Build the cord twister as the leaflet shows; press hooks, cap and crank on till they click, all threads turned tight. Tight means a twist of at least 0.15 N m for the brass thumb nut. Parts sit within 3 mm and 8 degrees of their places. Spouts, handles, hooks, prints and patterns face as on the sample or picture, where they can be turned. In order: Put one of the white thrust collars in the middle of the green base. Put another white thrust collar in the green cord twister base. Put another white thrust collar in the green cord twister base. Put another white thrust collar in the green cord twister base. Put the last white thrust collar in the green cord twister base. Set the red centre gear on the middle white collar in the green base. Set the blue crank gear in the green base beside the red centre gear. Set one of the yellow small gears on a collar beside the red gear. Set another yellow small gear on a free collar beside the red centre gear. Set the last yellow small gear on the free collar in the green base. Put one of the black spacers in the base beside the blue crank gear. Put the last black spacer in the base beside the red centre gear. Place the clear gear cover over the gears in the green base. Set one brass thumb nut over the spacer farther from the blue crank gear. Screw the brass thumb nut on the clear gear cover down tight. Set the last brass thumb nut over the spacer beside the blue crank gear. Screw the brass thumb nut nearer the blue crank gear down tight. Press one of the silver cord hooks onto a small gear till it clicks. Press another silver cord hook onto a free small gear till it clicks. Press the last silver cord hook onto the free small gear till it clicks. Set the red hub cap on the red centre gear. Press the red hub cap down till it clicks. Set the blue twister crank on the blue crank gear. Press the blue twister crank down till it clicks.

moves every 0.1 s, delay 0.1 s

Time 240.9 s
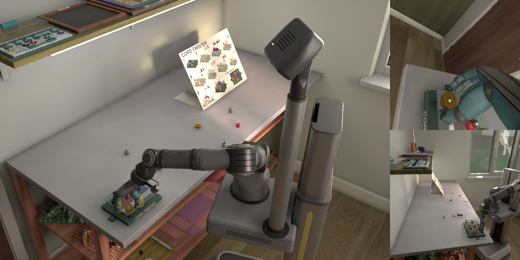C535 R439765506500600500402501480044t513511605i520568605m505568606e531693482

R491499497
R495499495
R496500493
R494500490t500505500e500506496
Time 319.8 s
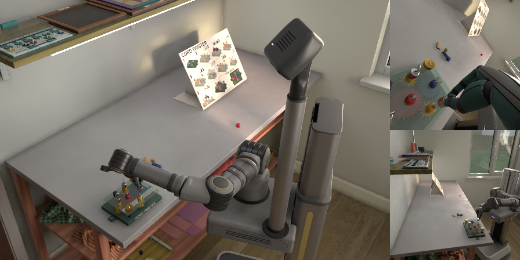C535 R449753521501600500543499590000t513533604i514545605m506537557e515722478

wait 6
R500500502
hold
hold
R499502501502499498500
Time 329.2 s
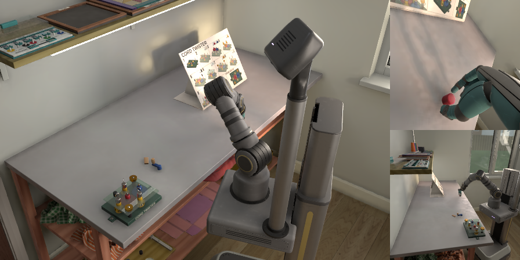C535 R551777655500600500546500589017t513519604i513560605m506536562e519685569

hold
Rt500504500i500495500
hold
Rt500504500
Rt500504500i500495500
Ri500495500
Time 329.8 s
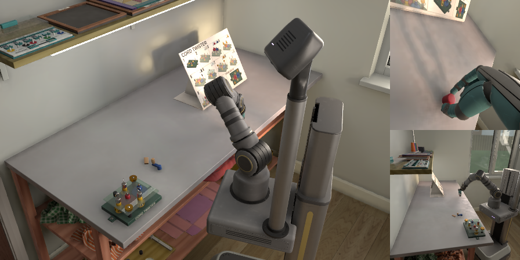C535 R551777655500600500546500589011t513523604i513556605m506536562e519685569

Rt500503500i500495500
Rt500503500i501495500
Rt500501499i500498499
Rt500503499i501496499m500500498
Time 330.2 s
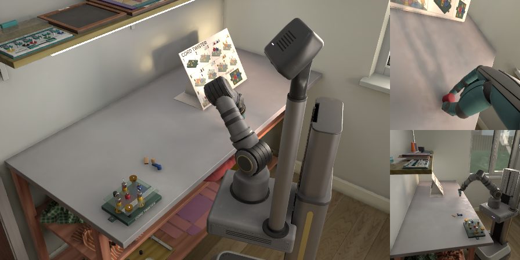C535 R551777655500600500546500589007t513524604i513552606m506536562e519685569

Rt500505499i500495499m500500497
hold
Rm500500497
R500496500500499500500
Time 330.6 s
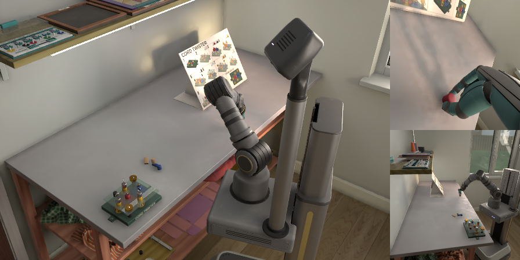C535 R551777655500600500546500589006t513525604i513551606m506536560e519685569

R500488500
R497477498500495500500
R493465494500489500500
R482462485500484500500
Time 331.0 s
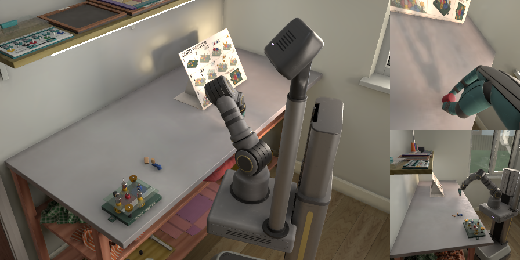C535 R550772654500600500543500590006t513525604i513551606m506537558e521682566

R469469474500482500500
R457481464499482500500
R451490458499482500500
R449494456499483500500
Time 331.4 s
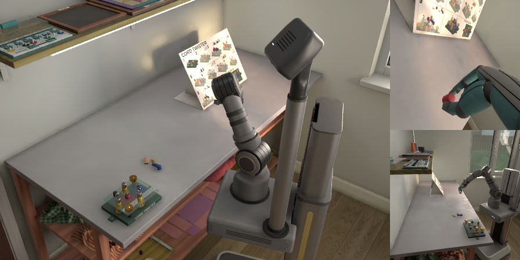C535 R540763645500600500524500597006t513525604i513551606m506537558e526673552

R448496456500484500500
R448497456500484500500
R447497456499484500500e500495459
R447497456499484500500
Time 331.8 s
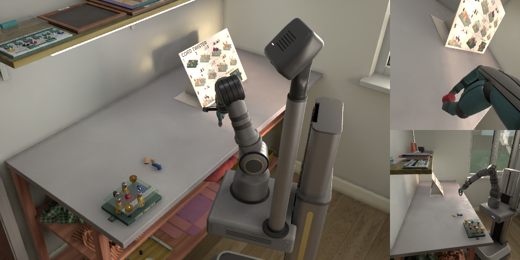C535 R521761629500600501503499600006t513525604i513551606m506537558e527669538

R447496456499484500500
R447496456500484500500
R447496456500483500500
R448496456500483500500
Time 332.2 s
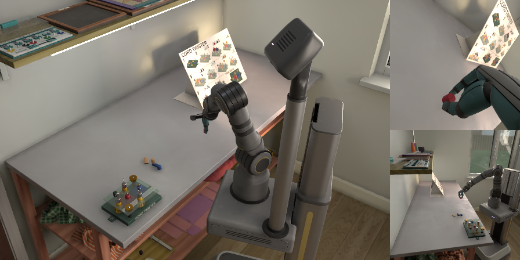C535 R506760616500600500487500599006t513525604i513551606m506537558e527670525

R449496455499484500500
R451496453499484500500
R452496452499484501500
R454496450499483501500
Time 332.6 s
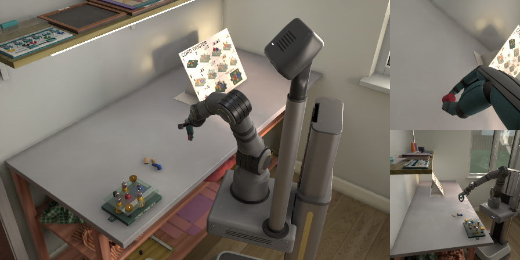C535 R489759600500600500469500595006t513525604i513551606m506537558e529671514

R457496449499484501500
R459496447499484500500
R461496445500484500500
R462496444500484500500
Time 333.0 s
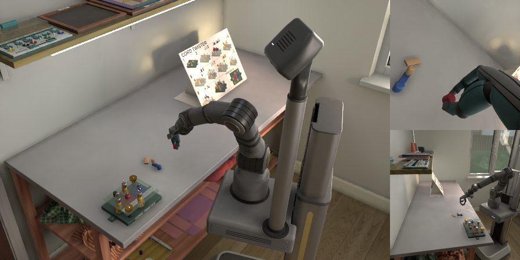C535 R475757582500600500452500588006t513525604i513551606m506537558e533674505

R463496444500484500500
R463497444499484500500
R463497444499484500500
R463497444499484501500
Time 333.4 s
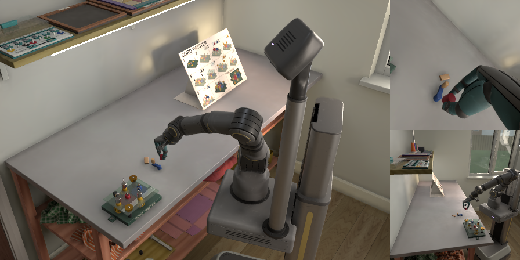C535 R463756563500600500436500577006t513525604i513551606m506537558e537676499

R463496445499484501500
R463496445499484501500t502504499m500500499
R463496445499484500500
R463497445500484500500
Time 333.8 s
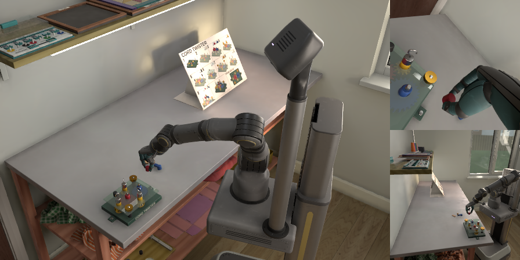C535 R451755544500600500423500564006t513525604i513551606m506537558e537678496

R464499445500484500500
R468503452499486500500
R476508464499489500500
R485509479t499504499
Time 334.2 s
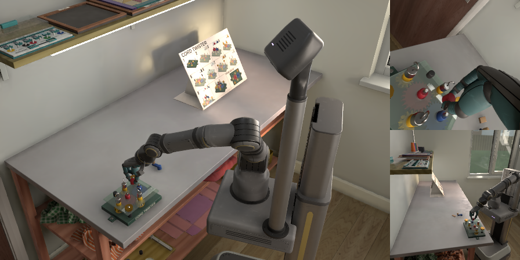C535 R439755526500600500413500550006t514525604i513551606m506537557e533680495

R493507491
hold
R500501501499499501500
hold
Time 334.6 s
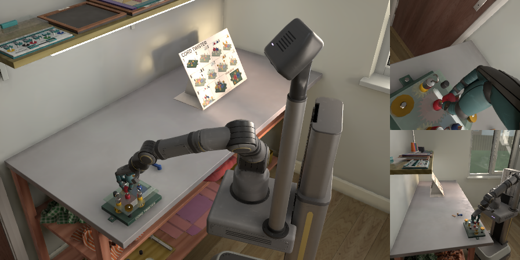C535 R437757522500600500411500546006t513525604i513551606m506537557e532681494

hold
R500499501500500500500
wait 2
R500502501500500501500
R501505502499500502500
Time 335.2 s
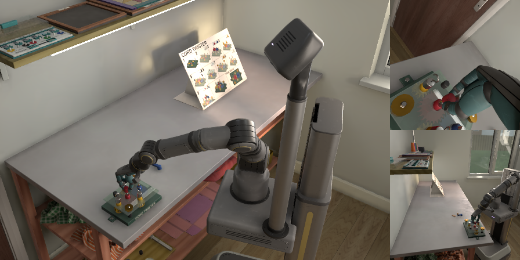C535 R437757522500600499411500546006t513525604i513551606m506537557e532680495

R501508502
R501509502
R500509502
R500509501
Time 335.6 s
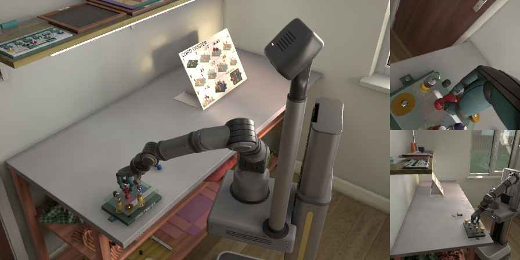C535 R437760522498600499411499546006t513525604i513551606m506537557e531680495

hold
hold
hold
R500500501
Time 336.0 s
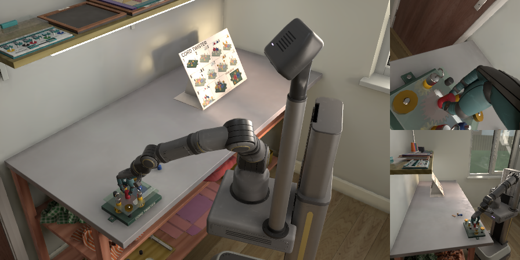C535 R437762522498600499411499546006t513525604i513551606m506537557e530681495

hold
hold
hold
Rt500503500i500496499
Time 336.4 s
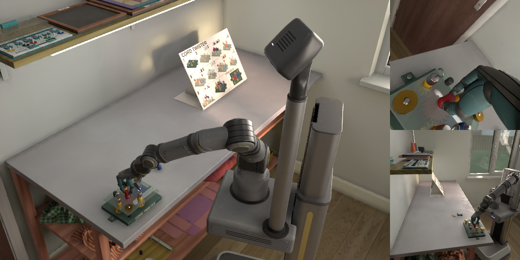C535 R437762522498600499411499546006t513525604i513551606m506537557e530681495

Rt500501500i500499500
Rt500499500i500501500
Ri500502500
Rt500498500i500502500
Rt500498500i499503500
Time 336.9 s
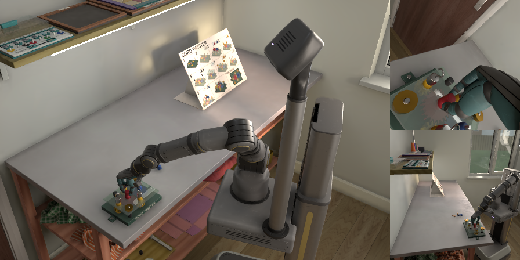C535 R437762522498600499411499546009t513523605i513553606m506537557e530681495

Rt500495500i499506500m500500501
Rt500497500m500500502
Rt500499500m500501503
Ri501502499m500500502
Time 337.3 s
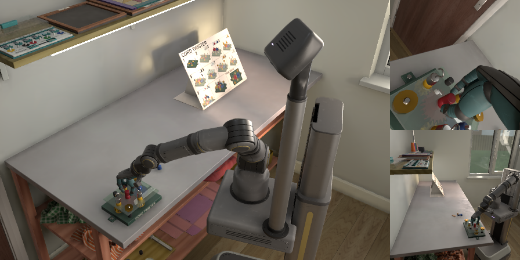C535 R437762522498600499411499546015t513520605i512558606m506537559e530681495

Ri501500499m499500502
hold
R500499501m500500502
R500495501
R499491501501500499500
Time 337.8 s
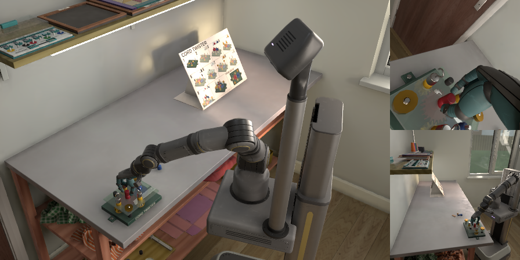C535 R437762522498600499411499546014t513521605i513558605m505537562e531681495

R499488501501500498500m500500501
R499488501
R500491501
hold
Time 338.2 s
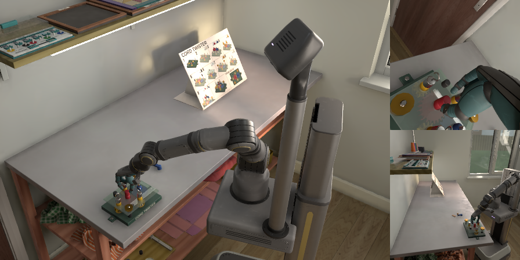C535 R437758522500600500411500546014t513521605i513558605m505537562e532680495

R500498501501500500500
hold
hold
hold
